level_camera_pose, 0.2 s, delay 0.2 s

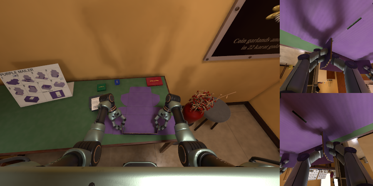R 130 760 267, -34 83 -45, 82 3 -57, 0, tips 0 -5 145, 12 6 144, -12 12 146. L -131 759 268, 34 83 -45, 83 -3 56, 0, tips 0 8 144, 12 -3 144, -12 -10 146. Base. Head 0 53. Camera 816, 0 80 60, 100 0 0
R533690317466583455582503443000t500500500i500500500m500500500 L467690317534583455583497556000t500500500i500500500m500500500 B500500500 E500500

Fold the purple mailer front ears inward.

R531691316465582456582504442000t500517491i500490496m500480492 L469691316535582455582496557000t500483491i500509496m500520491
